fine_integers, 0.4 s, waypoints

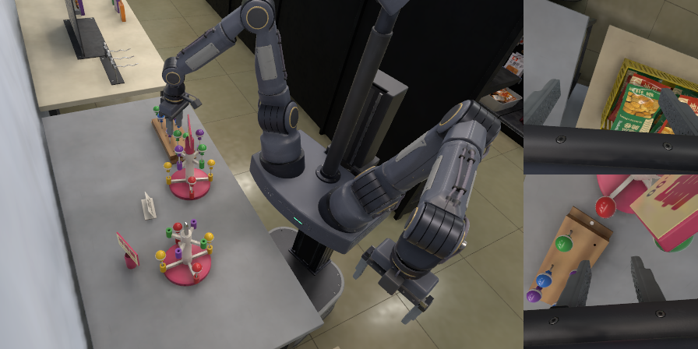R 301 -453 192, 2 -3 -100, 92 40 0, 44. L 380 402 394, 0 0 -100, 0 100 0, 110. Base. Camera 857 428 1068, -54 -44 -72, -73 67 13
30066,-45292,19205,17037,26044,-247,4372,37955,40208,39413,-3,-31393,-7,11000,0,0,0

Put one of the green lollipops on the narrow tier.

23533,-48365,12999,16796,26503,-20,4373,37977,40212,39407,-1,-31404,-11,11000,-11,16,0
